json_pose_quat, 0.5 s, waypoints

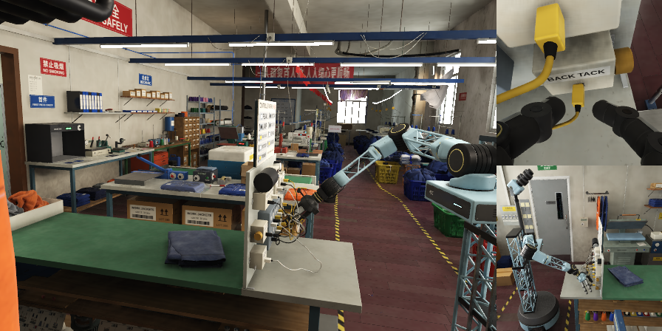R 721 -445 126, 72 -8 -68, -29 -94 -20, 27, tips 0 -26 176, 30 125 157, 0 24 178, -30 125 157. Base. Camera 876 1412 702, 4 -99 -15, -100 -5 3
{"arm": {"position": [0.721, -0.445, 0.126], "rotation": [0.033, -0.901, 0.176, -0.396], "gripper": 0.027, "thumb": [0.000, -0.026, 0.176], "index": [0.030, 0.125, 0.157], "middle": [0.000, 0.024, 0.178], "ring": [-0.030, 0.125, 0.157]}, "base": [0.000, 0.000, 0.000]}

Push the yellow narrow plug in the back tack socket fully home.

{"arm": {"position": [0.741, -0.445, 0.099], "rotation": [0.026, -0.906, 0.174, -0.384], "thumb": [0.000, -0.027, 0.176], "middle": [0.000, 0.024, 0.177], "ring": [-0.030, 0.124, 0.157]}}
